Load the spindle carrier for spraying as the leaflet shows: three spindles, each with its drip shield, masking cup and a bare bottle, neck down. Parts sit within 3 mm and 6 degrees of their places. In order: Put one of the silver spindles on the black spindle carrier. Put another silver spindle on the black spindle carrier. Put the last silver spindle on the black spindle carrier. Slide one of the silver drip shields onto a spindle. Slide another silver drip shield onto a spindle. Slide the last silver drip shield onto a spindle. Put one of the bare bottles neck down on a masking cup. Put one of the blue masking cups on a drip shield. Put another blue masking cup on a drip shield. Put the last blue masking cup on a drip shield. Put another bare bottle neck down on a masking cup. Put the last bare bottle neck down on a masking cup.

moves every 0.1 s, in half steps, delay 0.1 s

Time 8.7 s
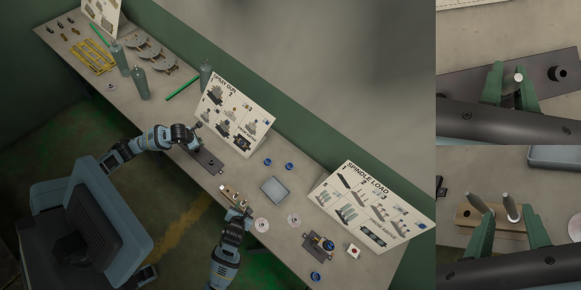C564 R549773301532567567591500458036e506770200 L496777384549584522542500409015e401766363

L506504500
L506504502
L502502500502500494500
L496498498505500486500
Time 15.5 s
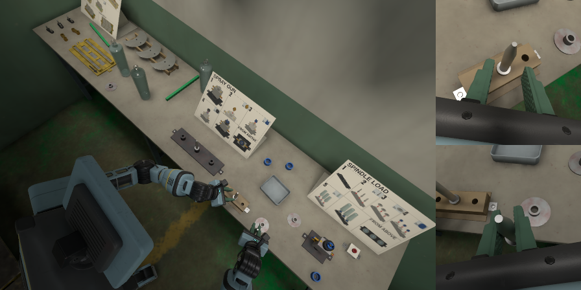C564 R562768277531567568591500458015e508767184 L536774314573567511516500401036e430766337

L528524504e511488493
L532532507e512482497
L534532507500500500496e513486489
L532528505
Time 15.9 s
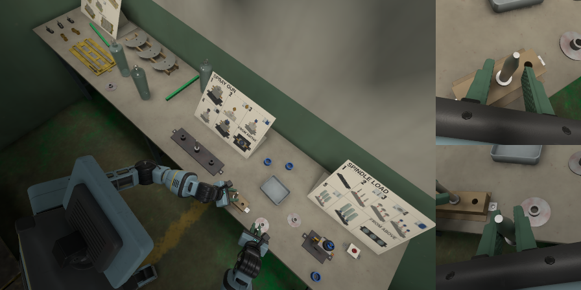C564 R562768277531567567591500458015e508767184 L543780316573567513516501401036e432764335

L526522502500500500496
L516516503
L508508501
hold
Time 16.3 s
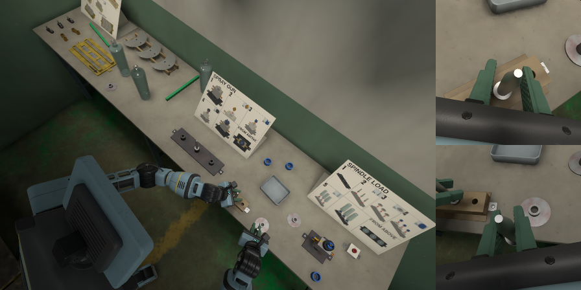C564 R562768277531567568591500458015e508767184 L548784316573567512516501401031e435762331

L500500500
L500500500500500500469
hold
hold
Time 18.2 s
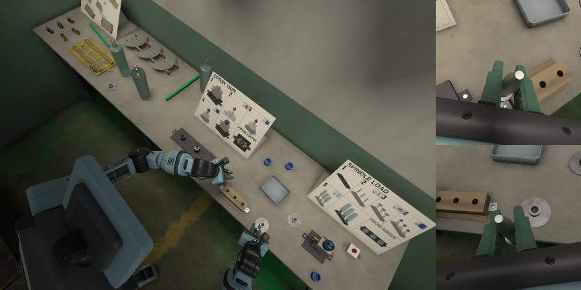C564 R562768277531567568591500458015e508767184 L534767339571570511515500401015e424757349

L489498517
L498498506500500500500
hold
hold
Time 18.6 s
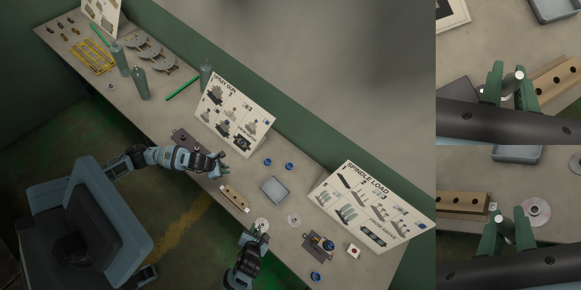C564 R562768277531567568591500458015e508767184 L530767344570571511515500401015e422757352

B501501501
B505504508
L500500500 B512511521
B520520536
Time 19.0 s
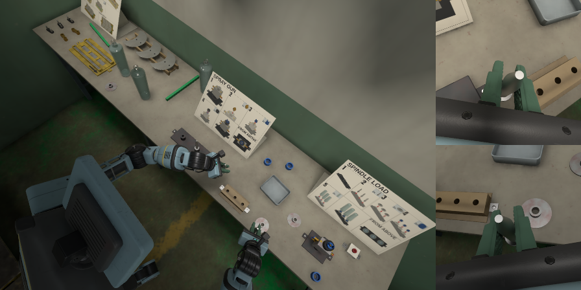C564 R561767279531567568591501459015e509767186 L530767346570570512516500401015e421757353

B527527547
B532531554
B532532556
B531531554
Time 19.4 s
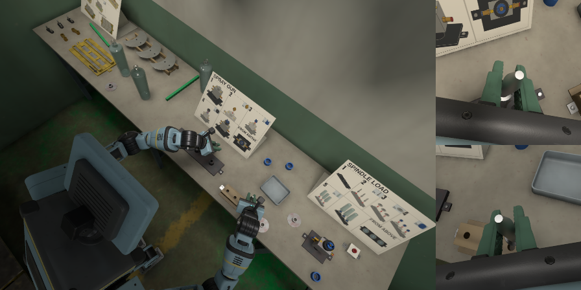C564 R557768318521567571596501471015e517767218 L516767380568571521529500404015e408757372

B527527548
B521521537
B513513524
hold
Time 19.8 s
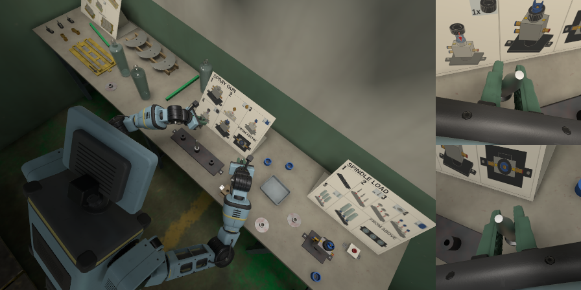C564 R546768360511567573599500485015e521767254 L497768415564571530543499410015e390757391

hold
hold
hold
hold
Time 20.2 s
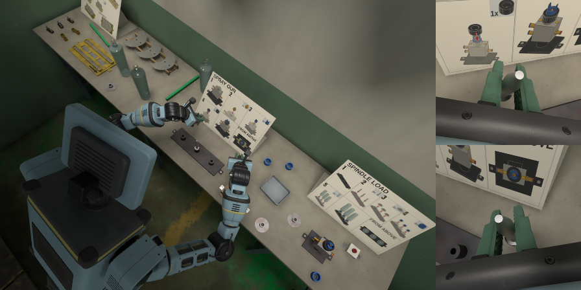C564 R544767362510567574599501487015e521767257 L495767416564570531544500410015e388757392

hold
hold
hold
hold
R490496503498502500500 L491496493500500502500
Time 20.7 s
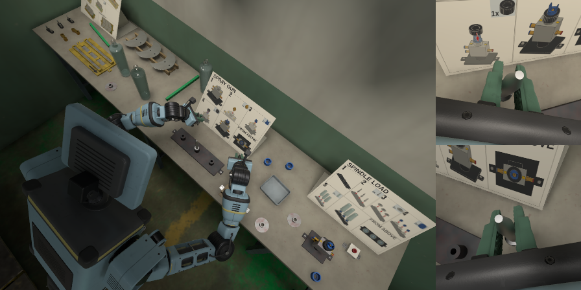C564 R544768363510567574599500487015e521767257 L495767417564571531544500410015e388757392

R476494504496504500500 L477494484498498504500
R457488509492506501500 L460492473498498506500
R443484511488510503500 L449492464495498510500
R424482518486514503500 L439502457493496511500
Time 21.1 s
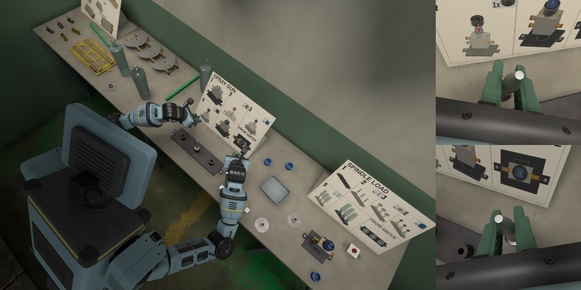C564 R539767364511569571599500484015e520767260 L490766414562572531545500411015e385758393

R412488521486516503500 L437514455493494513500
R414504519486518503500 L447524464493496513500
R427518514486516503500 L462526473495498512500
R445530512490514503500 L479526484
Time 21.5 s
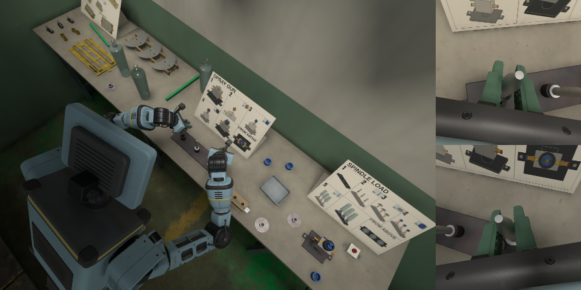C564 R522765368518577562596500472015e518765270 L477768405554579529548500412015e379760395

R463532509494510504500 L493520493498498504500
R480528504496506504500 L498510498
R494520502
R498512500
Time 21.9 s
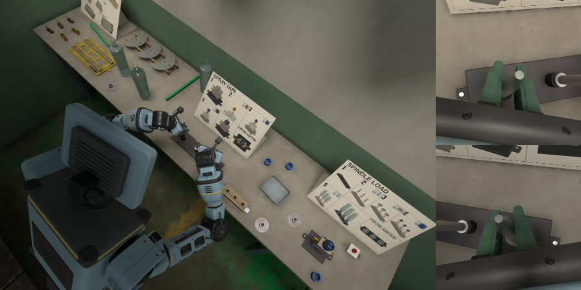C564 R513771370521581555593500464015e514767275 L475773403551581528549500413015e378762395

hold
hold
hold
R502498498
R504502494500500498500
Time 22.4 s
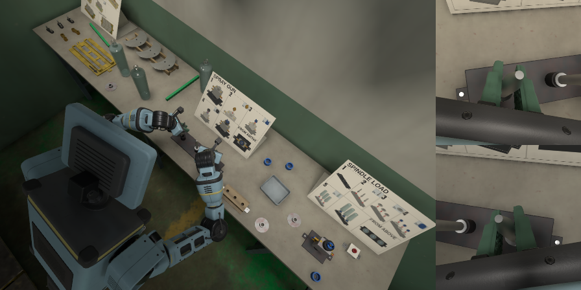C564 R512773370521581555593500464015e514768275 L475773403551581528549500413015e378762395

R505504492
R505506492502500498500
R504506494
R502508498
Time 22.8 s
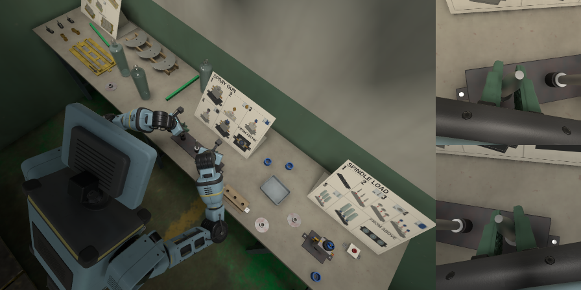C564 R514774368522580556593499464015e514768273 L475773403551581528549500413015e378762395

R500510500
R502510502
R502506504
R502502506
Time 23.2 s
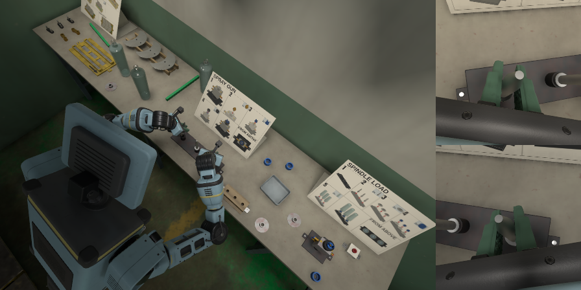C564 R514776368522580556593500464015e514770272 L475773403551581528549500413015e378762395

R502502506
R500500500504500498500
R498498494512500495500
R499496492517500493500
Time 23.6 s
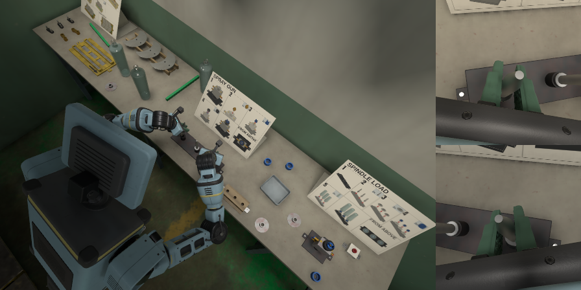C564 R514777369522579557593499464015e514770272 L475773403551581528549500413015e378762395

R497498492514500495500
R497498492512502495500
R497500492512502495500
R497500492512500495500
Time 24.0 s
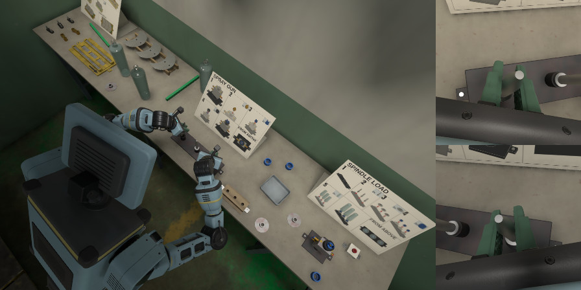C564 R514776368526571565593499464015e514774266 L475773403551581528549500413015e378762395

R498504494510500497500
R500510496
R500516498
R500522500
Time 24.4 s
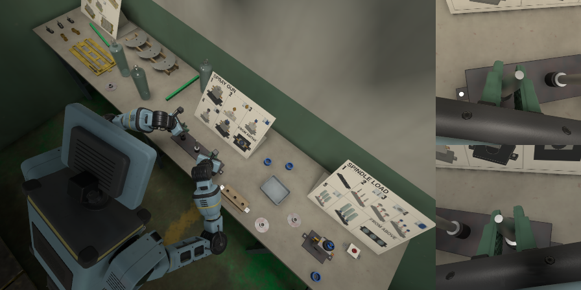C564 R513776366528565571593500464015e514777262 L475773402551581528549500413015e378762395

R500526500
R500532500
R502502502500500500500
R502502500496500502500
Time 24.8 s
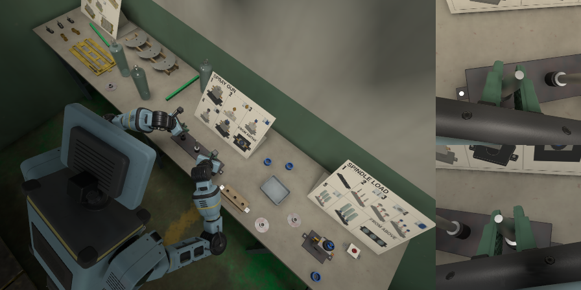C564 R513776366528564572593499464015e514777262 L475773402551581529549500413015e378762395

hold
hold
hold
R500502500500500500500
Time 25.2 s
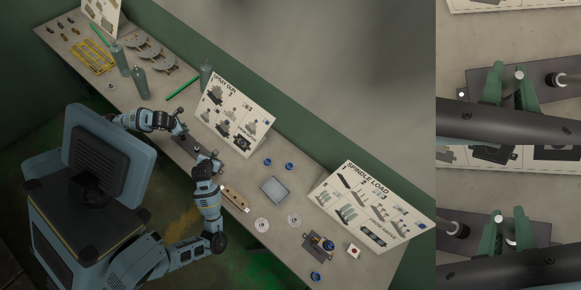C564 R513776366528565571593499464015e514777262 L475773403551581528549500413015e378762395

hold
R500502502494500504500
R500500504485498507500
R500498506481498509500
R500496506481500507500
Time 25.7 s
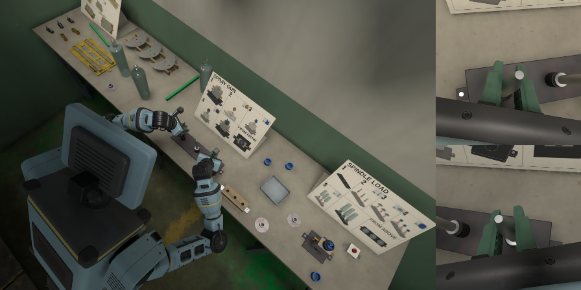C564 R513776367526570567593500464015e514775265 L475773403551581528549500413015e378762395

R500494506481500507500
R500496506481500507500
R500500504490500505500
R500506502
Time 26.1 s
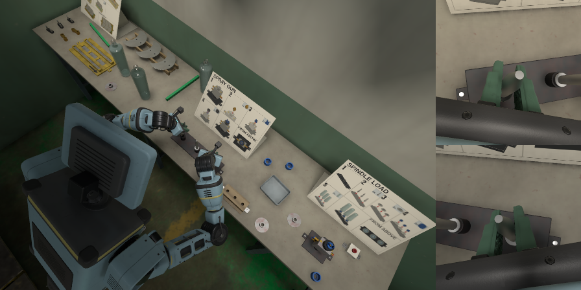C564 R513776368522580556593500464015e514770272 L475773403551581528549500413015e378762395

R500508500
R502508502
R502504504
R502502506
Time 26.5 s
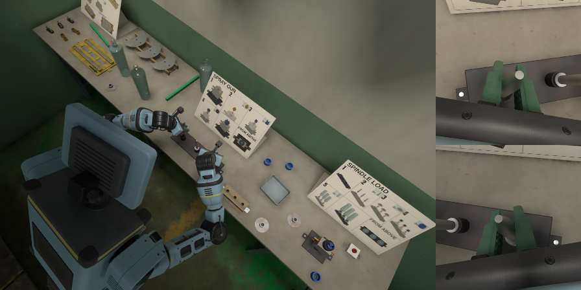C564 R514777369521580556593500464015e514770272 L475773403551581528549500413015e378762395

R502502504502500498500
R500500498508500497500
R499498492514500495500
R499498492515500493500
